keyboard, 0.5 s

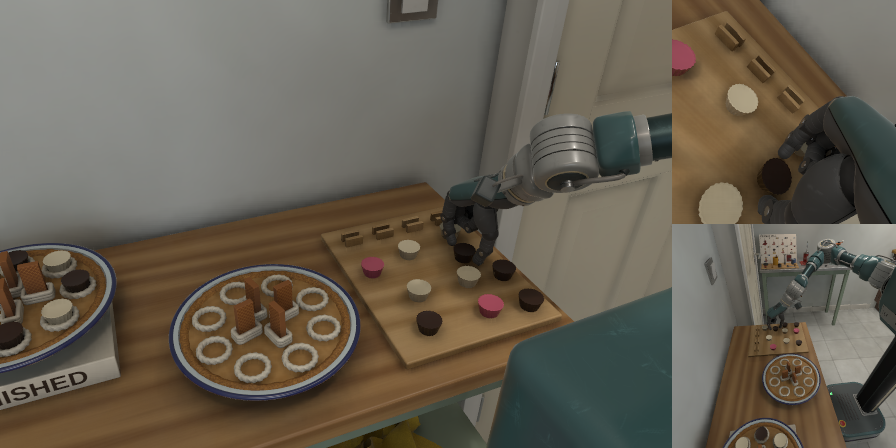R 190 494 677, -1 100 2, -56 -2 83, 23, tips 15 20 124, 15 73 126, 6 44 74, -10 40 66, -21 39 59. Base. Camera 528, 0 56 83, 100 0 0

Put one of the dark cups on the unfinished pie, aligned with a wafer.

> f3 x22 thumb 0 2 0 index 0 -6 -1
